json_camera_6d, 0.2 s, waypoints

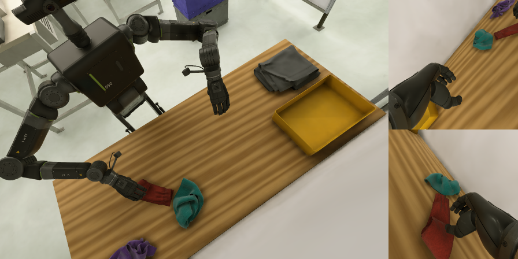R -266 292 906, 33 49 81, 82 28 -50, 38, tips 15 20 124, 21 73 126, 4 73 125, -12 73 122, -27 76 109. L 94 -103 824, 14 40 91, -23 -88 42, 45, tips 15 -17 125, 21 -77 125, 4 -77 125, -13 -76 121, -27 -79 109. Base. Camera 1786, -14 -40 -91
{"right": {"position": [-0.266, 0.292, 0.906], "rotation": [0.470, -0.825, 0.314, 0.820, 0.276, -0.501], "gripper": 0.038, "thumb": [0.015, 0.020, 0.124], "index": [0.021, 0.073, 0.126], "middle": [0.004, 0.073, 0.125], "ring": [-0.012, 0.073, 0.122], "little": [-0.027, 0.076, 0.109]}, "left": {"position": [0.094, -0.103, 0.824], "rotation": [-0.965, 0.262, 0.029, -0.226, -0.877, 0.424], "gripper": 0.045, "thumb": [0.015, -0.017, 0.125], "index": [0.021, -0.077, 0.125], "middle": [0.004, -0.077, 0.125], "ring": [-0.013, -0.076, 0.121], "little": [-0.027, -0.079, 0.109]}, "base": [0.000, 0.000, 0.000]}

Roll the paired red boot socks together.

{"right": {"position": [-0.285, 0.288, 0.909], "rotation": [0.515, -0.806, 0.292, 0.755, 0.266, -0.600], "gripper": 0.038, "thumb": [0.015, 0.019, 0.124], "index": [0.021, 0.073, 0.126], "middle": [0.004, 0.073, 0.125], "ring": [-0.012, 0.073, 0.122], "little": [-0.027, 0.076, 0.109]}, "left": {"position": [0.094, -0.103, 0.824], "rotation": [-0.965, 0.262, 0.028, -0.226, -0.877, 0.424], "gripper": 0.044, "thumb": [0.015, -0.016, 0.124], "index": [0.021, -0.076, 0.125], "middle": [0.005, -0.077, 0.125], "ring": [-0.013, -0.077, 0.122], "little": [-0.028, -0.079, 0.110]}, "base": [0.000, 0.000, 0.000]}
